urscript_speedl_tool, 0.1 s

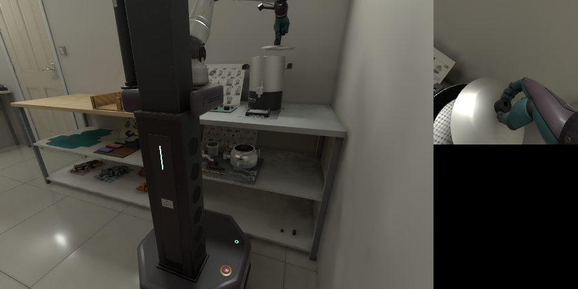R 349 -117 1286, 6 98 16, 36 -17 92, 27, tips 15 26 124, 23 69 125, 6 68 125, -10 42 56, -22 42 51. Base. Camera 1044, -1 37 93, 100 2 0

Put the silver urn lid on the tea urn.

speedl(in_tool([0.006, -0.001, -0.001, -0.01, -0.02, 0.00]), a=5)
rq_move(222)
set_thumb([0.000, 0.000, 0.000])
set_index([0.000, 0.000, 0.000])
set_middle([0.000, 0.000, 0.000])
set_ring([0.000, 0.000, 0.000])
set_little([0.000, 0.000, 0.000])
set_base([-0.088, 0.153, 0.00])
